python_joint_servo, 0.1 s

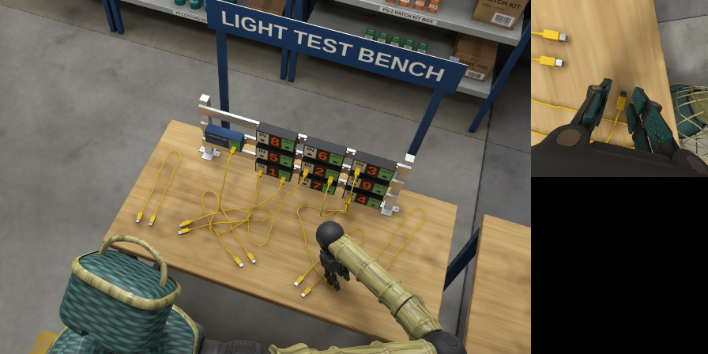R joints 42 72 114 114 65 95 172, 529 -483 886, -20 -26 -94, -76 64 -1, 36. Torso joints 823. Base. Camera -191 -264 2591, 54 4 -84, 11 -99 3
arm.servo_j([0.730, 1.257, 1.992, 1.993, 1.130, 1.650, 3.010])
arm.gripper.move(0.036)
torso.move(0.823)
base.move(0.000, 0.000, 0.000)

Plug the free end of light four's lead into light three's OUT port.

arm.servo_j([0.690, 1.238, 2.008, 1.996, 1.099, 1.645, 3.011])
arm.gripper.move(0.025)
